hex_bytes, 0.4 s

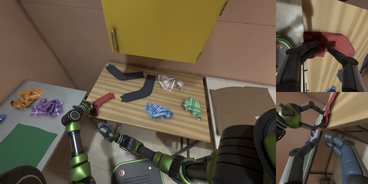R -251 790 285, -79 14 60, 38 87 30, 14, tips 0 -16 146, 12 15 147, -12 16 146. L -328 787 397, 8 94 35, 20 -35 91, 28, tips 0 23 146, 12 -21 146, -12 -22 146. Base. Head -9 54. Camera 1595, 0 81 58, 100 0 0

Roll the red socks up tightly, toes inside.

800800800800800800E2A8008008008008008008008008007F37C57E380A7F2836B538008008008007F28008007F47FF800800800800800
